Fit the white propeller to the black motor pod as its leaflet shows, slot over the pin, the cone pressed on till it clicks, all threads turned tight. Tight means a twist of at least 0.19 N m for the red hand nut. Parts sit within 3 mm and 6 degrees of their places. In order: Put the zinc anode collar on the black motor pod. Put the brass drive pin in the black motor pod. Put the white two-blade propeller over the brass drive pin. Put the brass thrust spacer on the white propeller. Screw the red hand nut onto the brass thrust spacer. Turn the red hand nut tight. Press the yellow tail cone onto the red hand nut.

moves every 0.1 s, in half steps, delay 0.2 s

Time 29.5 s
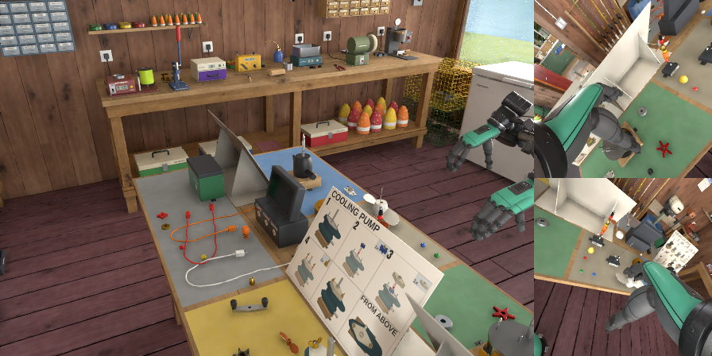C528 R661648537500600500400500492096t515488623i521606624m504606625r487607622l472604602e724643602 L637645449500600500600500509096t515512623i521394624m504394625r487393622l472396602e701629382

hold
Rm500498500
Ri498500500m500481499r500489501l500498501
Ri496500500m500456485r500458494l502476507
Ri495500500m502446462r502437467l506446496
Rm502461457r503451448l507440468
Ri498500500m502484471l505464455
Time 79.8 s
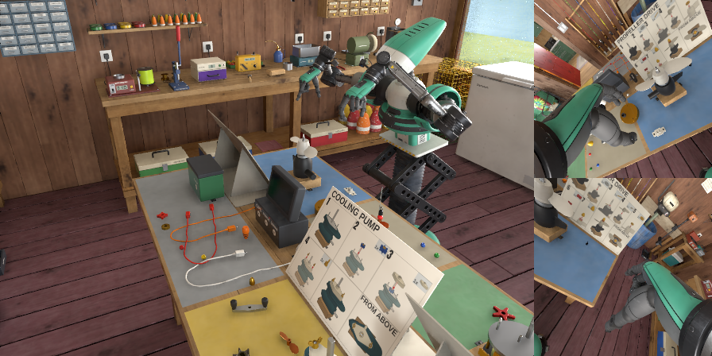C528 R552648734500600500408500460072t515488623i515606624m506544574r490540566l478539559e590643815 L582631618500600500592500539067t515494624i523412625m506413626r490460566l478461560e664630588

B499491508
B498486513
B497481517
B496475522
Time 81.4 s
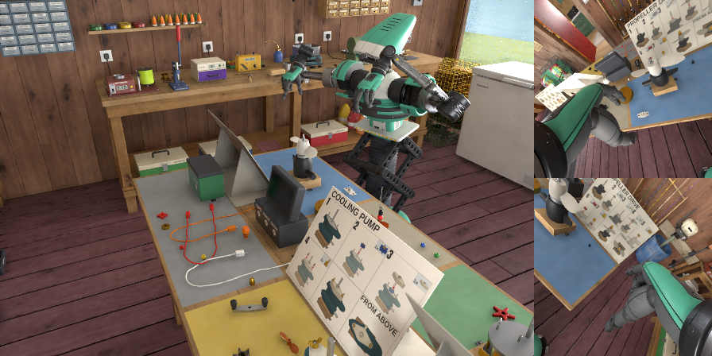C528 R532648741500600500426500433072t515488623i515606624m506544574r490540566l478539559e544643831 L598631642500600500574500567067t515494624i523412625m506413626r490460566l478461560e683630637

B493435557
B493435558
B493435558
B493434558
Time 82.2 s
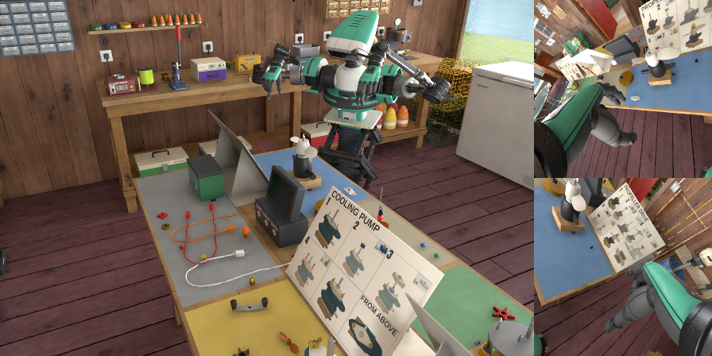C528 R509648743500600500452500413072t515488623i515606624m506544574r490540566l478539559e493643831 L604631670500600500549500587067t515494624i523412625m506413626r490460566l478461560e687630692

B493440553
B494443551
B494446548
B494449545
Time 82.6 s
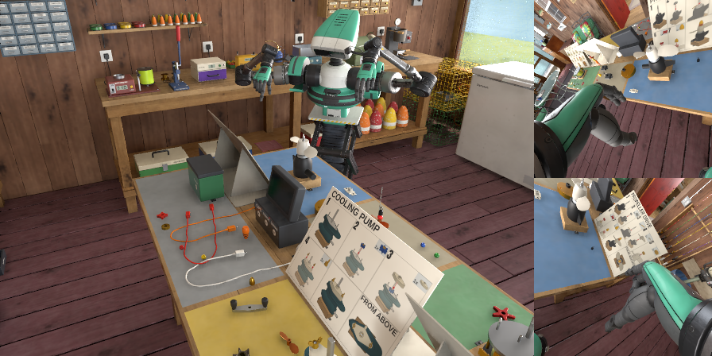C528 R499648741500600500466500406072t515488623i515606624m506544574r490540566l478539559e469643826 L604631683500600500535500594067t515494624i523412625m506413626r490460566l478461560e682630718

B494452543
L502500500 B495455540
B495459536
B495464532
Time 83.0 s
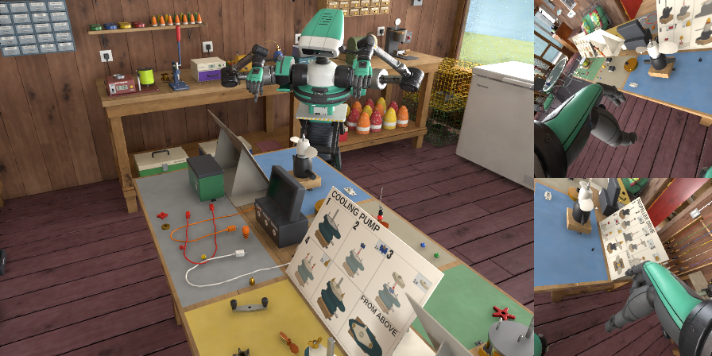C528 R491648738500600500478500403072t515488623i515606624m506544574r490540566l478539559e450643818 L602631694500600500523500597067t515494624i523412625m506413626r490460566l478461560e675630739

B496468529
B496473525
B497477521
B497482516
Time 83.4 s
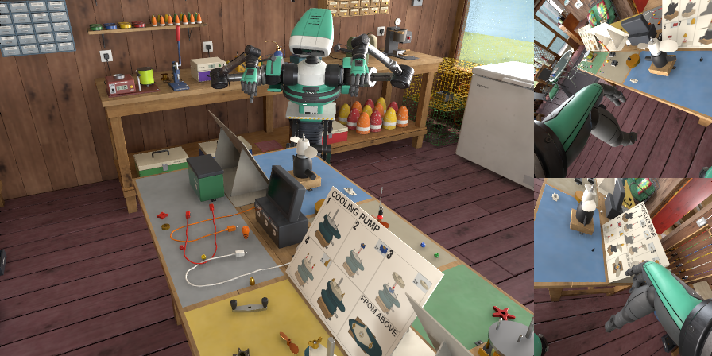C528 R485648735500600500487500401072t515488623i515606624m506544574r490540566l478539559e437643811 L600631701500600500514500599067t515494624i523412625m506413626r490460566l478461560e669630753

B498486511
B499492507
hold
B501497502
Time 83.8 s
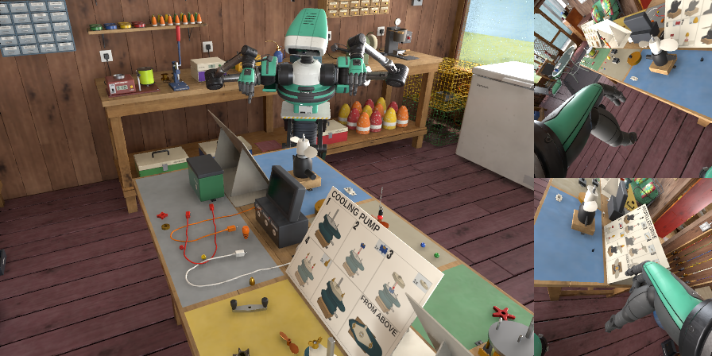C528 R483648734500600500491500400072t515488623i515606624m506544574r490540566l478539559e430643807 L598631705500600500510500599067t515494624i523412625m506413626r490460566l478461560e665630761

B501494501
B502488503
B504483504
B505478507
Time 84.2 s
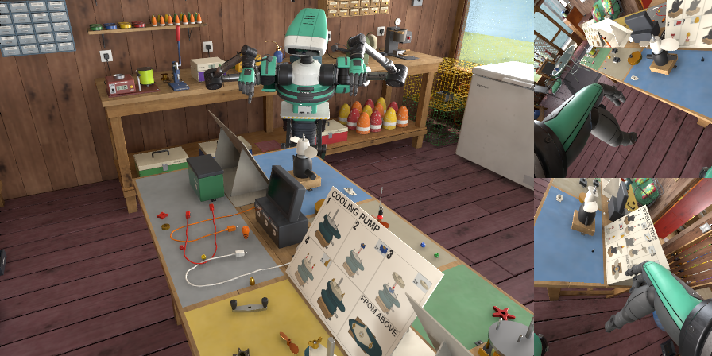C528 R483648733500600500491500400072t515488623i515606624m506544574r490540566l478539559e428643806 L599632705500600500509500600067t515494624i523412625m506413626r490460566l478461560e663630762

B506474508
B507470509
B508465510
B509461512
